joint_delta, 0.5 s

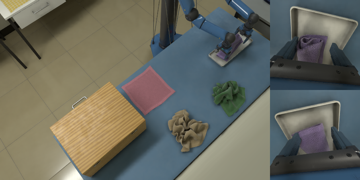R joints -13 24 63 5 -90 -76, 549 -87 860, -7 7 -100, -100 1 7, 85. L joints -7 23 65 4 -91 -83, 551 141 859, -7 -7 -100, 100 0 -7, 88. Torso joints 787. Base. Camera 969 -1208 2425, -37 23 -90, 65 76 -7

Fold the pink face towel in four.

R552457596561488450503 L555466582565484448501 B500500500
